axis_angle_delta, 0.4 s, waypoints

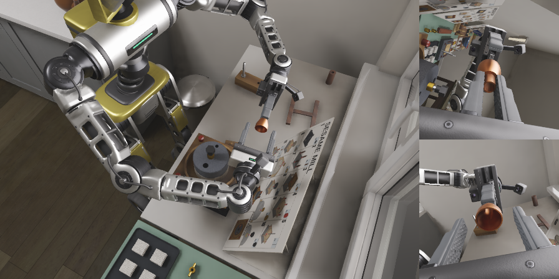R 490 38 269, -34 94 0, 93 34 -13, 63. L 473 88 269, 34 -94 0, 17 6 98, 15. Base. Camera 716 -427 1033, -36 40 -85, 78 62 -3

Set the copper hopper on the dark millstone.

right position: -0.3 1.0 0.0; rotation: 0.99 -0.08 0.10 0.5
left position: 0.1 -0.1 0.0; gripper: 0.0
base: 0.0 0.0 0.0
